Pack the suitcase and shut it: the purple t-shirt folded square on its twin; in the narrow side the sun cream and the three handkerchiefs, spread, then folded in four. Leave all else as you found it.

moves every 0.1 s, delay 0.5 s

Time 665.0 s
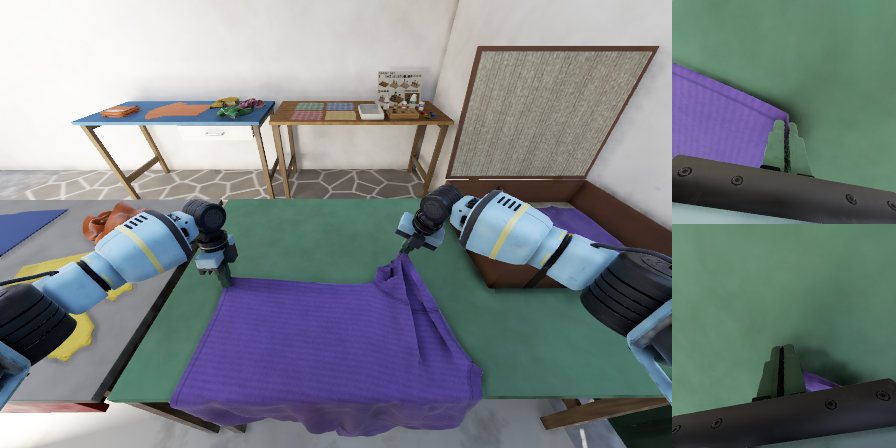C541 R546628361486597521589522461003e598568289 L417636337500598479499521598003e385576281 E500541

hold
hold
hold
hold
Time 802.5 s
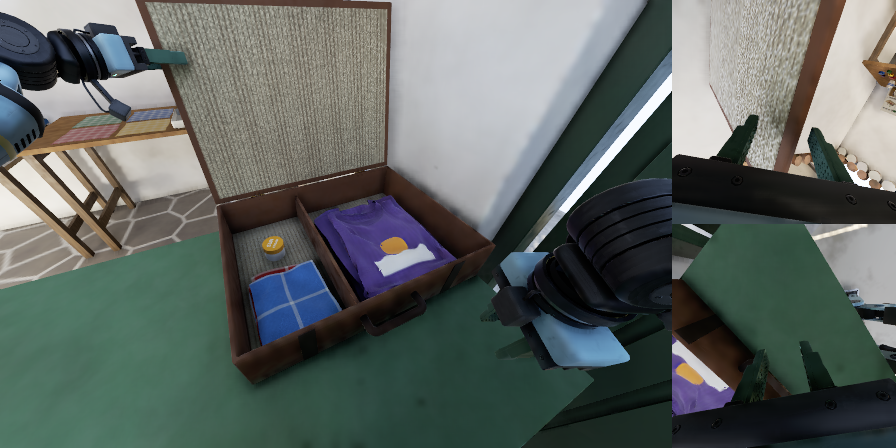C541 R552584281501599512499512401038e627537258 L408512392550511586414516549061e379539276 E500541

hold
hold
hold
L501499498501501501500
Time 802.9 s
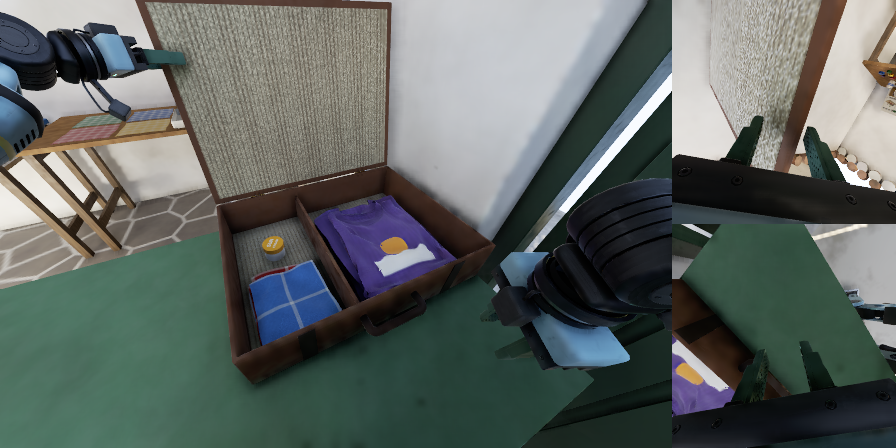C541 R552584281501599512499512401038e627537258 L408512392550511586414516549050e379539276 E500541

L502498496503502501500
L503498492504503501500
L504497489504503501497
L506497487504502501500
L508497485504502502500
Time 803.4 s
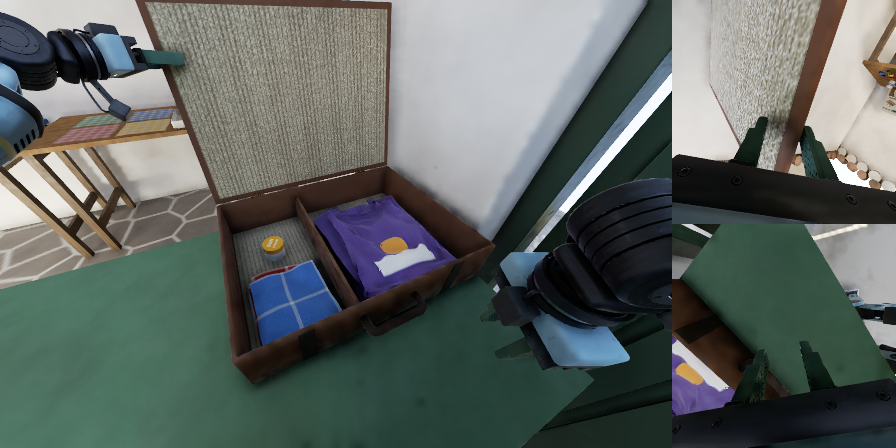C541 R552584281501599512499512401038e627537258 L408512392550511586414516549040e379539276 E500541

L509497482506504503500
L510497479508505503500
L511498476508505503500
L512499474508505503497
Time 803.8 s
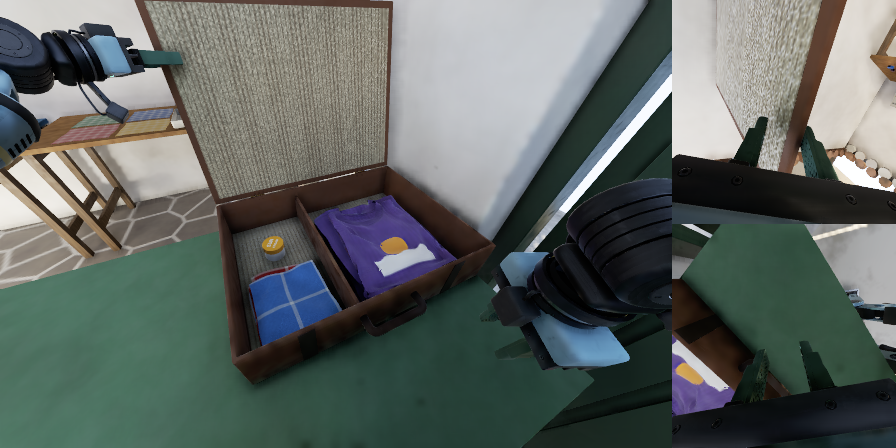C541 R552584281501599512499512401038e627537258 L409512390553508584415512552040e376541274 E500541

L512500474508505504500e487509484
L512501475508506505500e489507486
L511502476508506505500
L511502476508506504500
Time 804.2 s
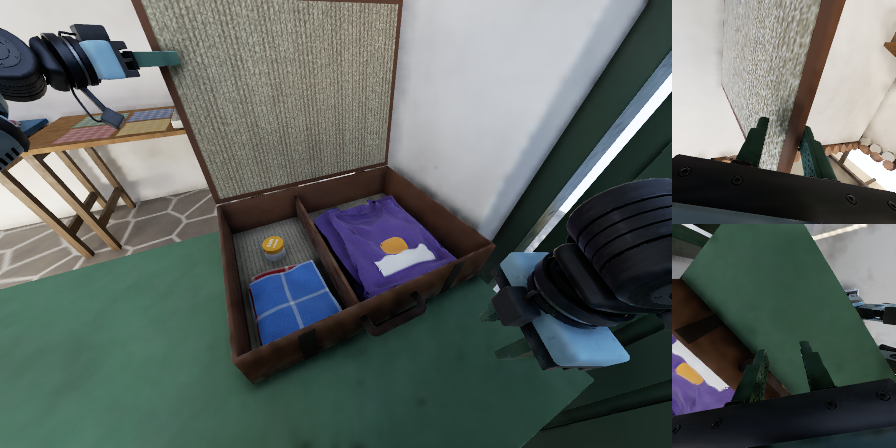C541 R552584281501599512499512401038e627537258 L413510381557502582418504557038e372545269 E500541

L511503476508507504500
L511504475508507505496
L510505475508506505500
L511506475508505505500
